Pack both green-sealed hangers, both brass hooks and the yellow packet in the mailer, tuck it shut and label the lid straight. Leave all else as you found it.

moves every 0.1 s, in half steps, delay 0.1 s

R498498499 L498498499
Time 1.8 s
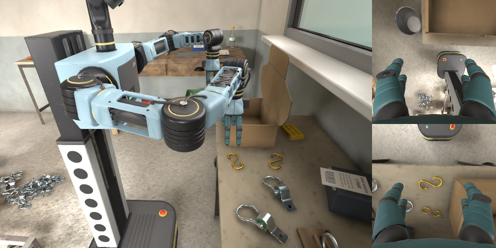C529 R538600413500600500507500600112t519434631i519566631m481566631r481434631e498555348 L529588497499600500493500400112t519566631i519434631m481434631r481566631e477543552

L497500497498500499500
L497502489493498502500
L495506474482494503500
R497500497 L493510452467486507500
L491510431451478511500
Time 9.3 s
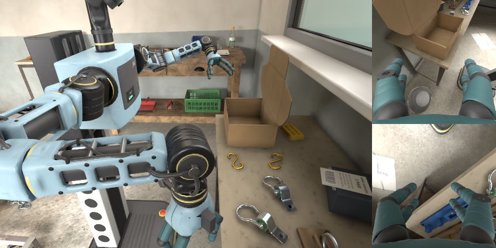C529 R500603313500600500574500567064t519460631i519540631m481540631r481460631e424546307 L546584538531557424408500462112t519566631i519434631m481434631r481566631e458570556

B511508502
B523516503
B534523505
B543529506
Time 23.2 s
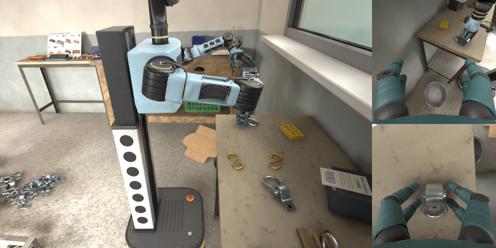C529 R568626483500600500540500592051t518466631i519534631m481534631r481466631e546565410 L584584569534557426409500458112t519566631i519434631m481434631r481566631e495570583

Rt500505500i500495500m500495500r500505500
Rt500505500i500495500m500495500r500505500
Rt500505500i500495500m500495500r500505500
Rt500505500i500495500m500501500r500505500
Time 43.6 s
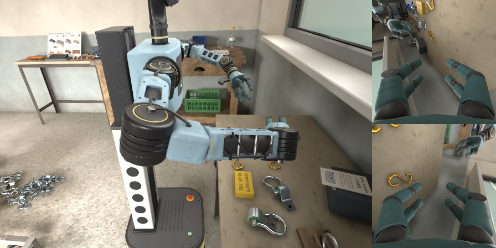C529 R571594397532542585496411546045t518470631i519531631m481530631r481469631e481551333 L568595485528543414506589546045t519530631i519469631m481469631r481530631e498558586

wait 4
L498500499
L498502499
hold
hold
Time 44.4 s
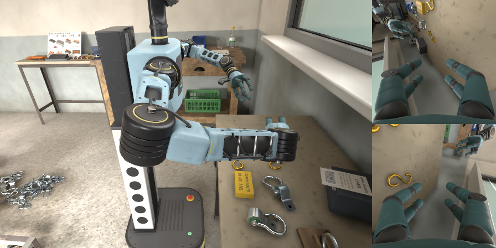C529 R571595397532542585496411546045t518470631i519531631m481530631r481469631e481551333 L568595485528542414507589546045t519530631i519469631m481470631r481530631e498558586

hold
hold
B499503501
B495511504
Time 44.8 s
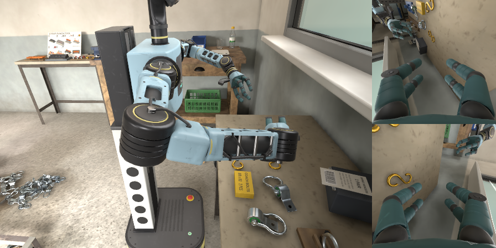C529 R571595397532542585496411545045t518470631i519531631m481530631r481469631e481551333 L568595485528542414507589546045t519530631i519469631m481470631r481530631e498559586

B489523508
R495494509500500500500 B484535512
B480544515
B476551518
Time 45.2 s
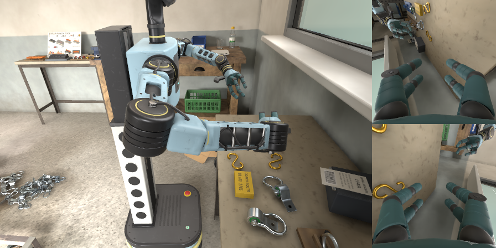C529 R568595411530542586495411545045t518470631i519531631m481530631r481469631e480551342 L563595499530543415505588546045t519530631i519469631m481470631r481530631e492558595

R499500502 B473556519
B473558520
B473557520
B475553519
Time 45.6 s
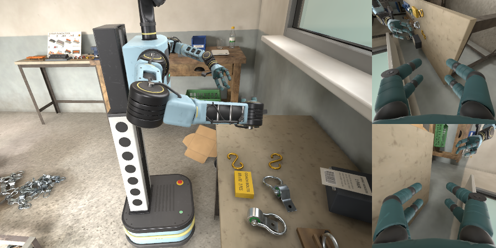C529 R559594442525542588492411545045t518470631i519531631m481530631r481469631e476551366 L549595529535542417503589546045t519530631i519469631m481470631r481530631e474558620

B478547517
B482539514
B487529510
B492517505
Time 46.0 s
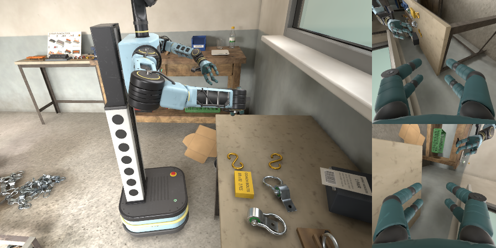C529 R551594466521542588490411545045t518470631i519531631m481530631r481469631e472551388 L537595553539542418501589546045t519530631i519469631m481470631r481530631e457559641

B498507503
B501506506
B503514514
L498500504 B504525524
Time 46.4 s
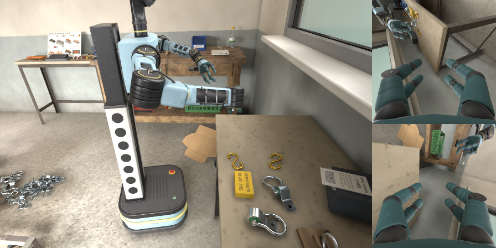C529 R551595470519541589490411544045t518470631i519531631m481530631r481469631e472551393 L536595557540543419500588547045t519530631i519469631m481470631r481530631e452559646

B505535532
B505543540
B506550546
B506556552
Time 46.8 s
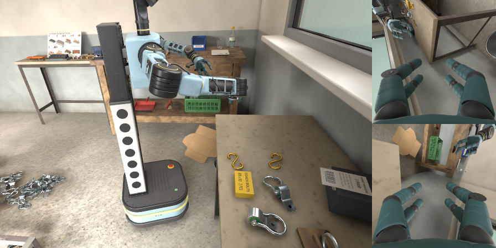C529 R555595500510542590485411543045t518470631i519531631m481530631r481469631e483551411 L531595584549543424495589546045t519530631i519469631m481470631r481530631e440558661

B507561557
B507565561
B507568564
B507570565
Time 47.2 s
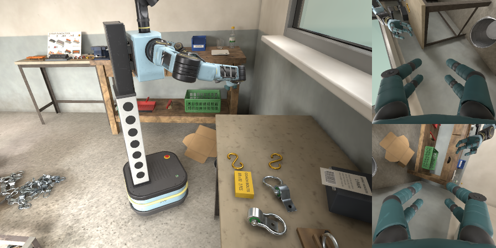C529 R556595547494542591478411539045t518470631i519531631m481530631r481469631e499551446 L517595626561543433487589545045t519530631i519469631m481470631r481530631e416558685

B507570566
B507569565
B507567562
B507563558
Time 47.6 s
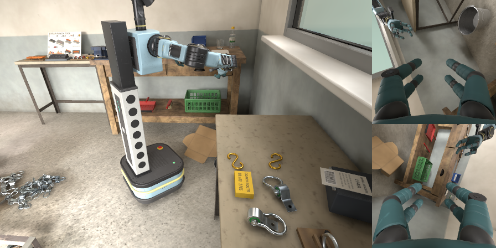C529 R546595600476542588471411534045t518470631i519531631m481530631r481469631e510551490 L493595670573542446479589541045t519530631i519469631m481470631r481530631e382558708

B507558554
B506552549
B505546543
B505538536
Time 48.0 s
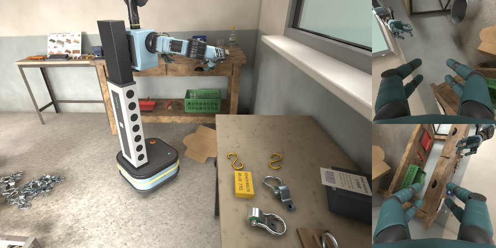C529 R531594640463542583465411530045t518470631i519531631m481530631r481469631e512551527 L467595701580542458473589537045t519530631i519469631m481470631r481530631e351558723

B504529528
B503520519
B502510510
hold
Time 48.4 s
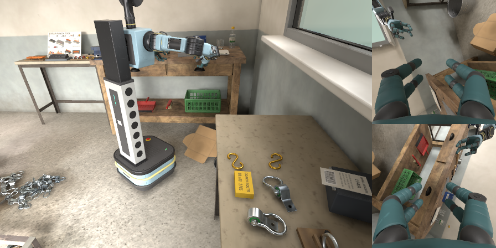C529 R521594659457542580463411527045t518470631i519531631m481530631r481469631e511551548 L453595715583542464470589535045t519530631i519469631m481470631r481530631e333559728

hold
hold
hold
hold
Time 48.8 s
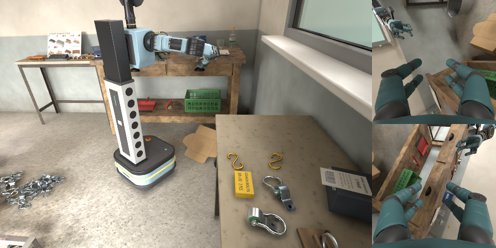C529 R522595658457542580464411527045t518470631i519531631m481530631r481469631e511551549 L454595714583543464470589535045t519530631i519469631m481470631r481530631e332559728

hold
hold
hold
E491502
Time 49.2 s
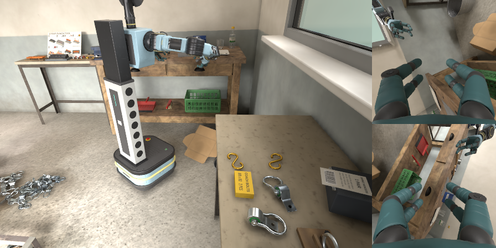C529 R522595659457542580463411527045t518470631i519531631m481530631r481469631e511551549 L454595715583542464470589535045t519530631i519469631m481470631r481530631e332559728

E468509
E439517
E416523
E414523
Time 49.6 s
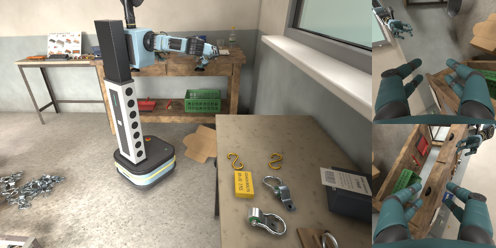C529 R522595659457542580463411527045t518470631i519531631m481530631r481469631e511551549 L454595715583542464470589535045t519530631i519469631m481470631r481530631e332559728

E434518
hold
hold
hold
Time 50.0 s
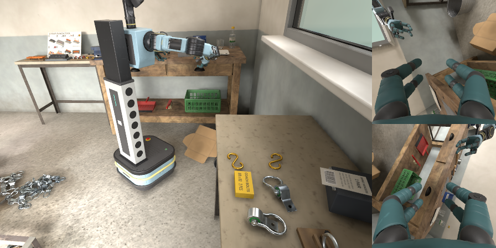C529 R522595658457542580463411527045t518470631i519531631m481530631r481469631e511551549 L454595715583542464470589535045t519530631i519469631m481470631r481530631e332559728

hold
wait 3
R499502499 L499502499
R499508499e501508501 L499508499e500510500
R499516499e501518501 L499516499e500518500
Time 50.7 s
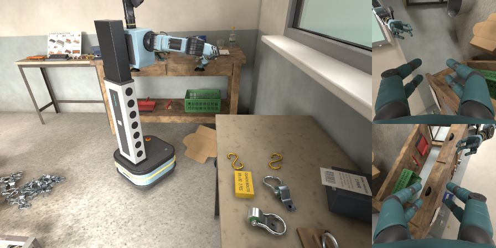C529 R522595658457542580463411527045t518470631i519531631m481530631r481469631e511551549 L454595715583542464470589535045t519530631i519469631m481470631r481530631e332559728

R499526499e500530500 L499526499e500530500
R499536499e500540500 L499538499e500540500
R499548499e501548501 L497548500e500548500
R497558500e503554503 L497558500e501554501
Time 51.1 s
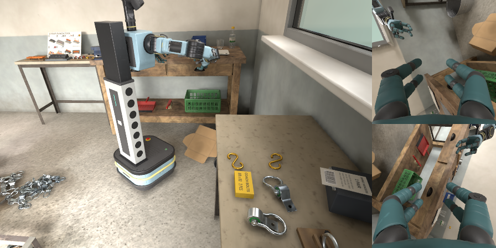C529 R522599658457542580463411527045t518470631i519531631m481530631r481469631e511555549 L454600714583543464470589535045t519530631i519469631m481470631r481530631e332562728

R497566500e503558503 L497566500e501560501
R497566500e503560503 L499566499e501562501
R499564499e501560501 L499564499e501562501
R499560499e501560501 L499560499e501562501
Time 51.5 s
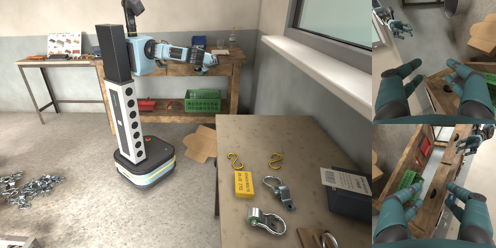C529 R521609659457542580463411527045t518470631i519531631m481530631r481469631e512563549 L454610715583542464470589535045t519530631i519469631m481470631r481530631e332571728

R499558499e501560501 L499558499e501562501
R499558499e500562500 L499558499e500562500
R499558499e500562500 L499558499e500562500
R499560499e501562501 L499560499e500562500
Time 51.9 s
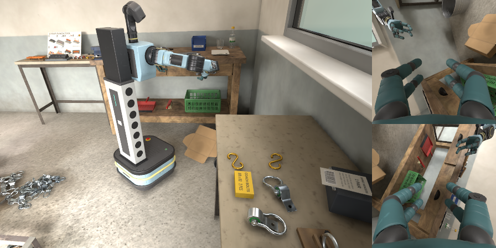C529 R522619658457542580463411527045t518470631i519531631m481530631r481469631e512572549 L454619714583542464470589535045t519530631i519469631m481470631r481530631e332581728

R499560499e501560501 L497562500e501562501
R499558499e501560501 L499560499e501560501
R499560499e501562501 L500560500e501560501
R497560500e501562501 L500560500e501562501
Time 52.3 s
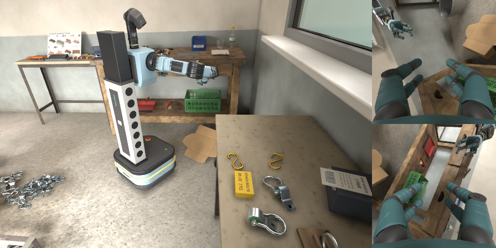C529 R522628658457542580463411527045t518470631i519531631m481530631r481469631e512582549 L454629714583542464470589535045t519530631i519469631m481470631r481530631e332590728

R499560499e501562501 L497558500e500562500
R499560499e501562501 L497560500e500562500
R499560499e501562501 L497560500e500562500
R500560500e501562501 L499562499e500562500
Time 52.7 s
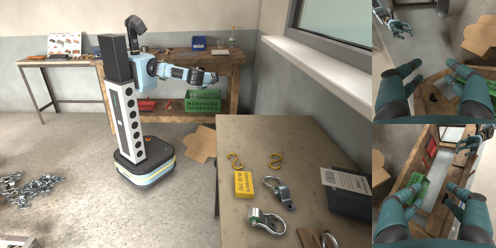C529 R521638658457542580463411527045t518470631i519531631m481530631r481469631e512591549 L454638715583542464470589535045t519530631i519469631m481470631r481530631e332599728

R500560500e501562501 L499562499e500562500
R497560500e501562501 L499560499e500562500
R497558500e500562500 L499558499e500562500
R499558499e500562500 L499558499e500562500
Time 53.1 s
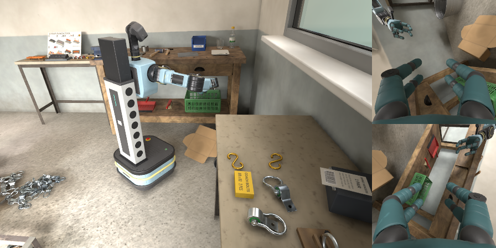C529 R522648658457542580463411527045t518470631i519531631m481530631r481469631e512601549 L454648715583542464470589535045t519530631i519469631m481470631r481530631e332609728

R499560499e500562500 L499560499e500562500
R499562499e501562501 L500562500e501562501
R499560499e501562501 L500562500e501562501
R499560499e501562501 L500560500e500562500
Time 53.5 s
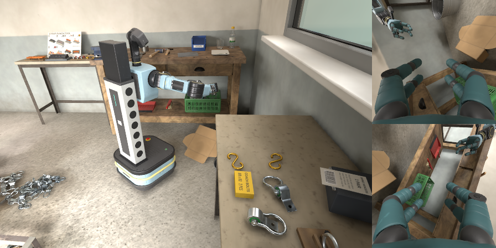C529 R521657658457542580463411527045t518470631i519531631m481530631r481469631e512611549 L454657714583542464470589535045t519530631i519469631m481470631r481530631e332619728

R500558500e500562500 L499558499e500562500
R500554500e500562500 L499554499e499560499
R499546499e499560499 L499546499e499556499
R499536499e499548499 L499536499e500546500
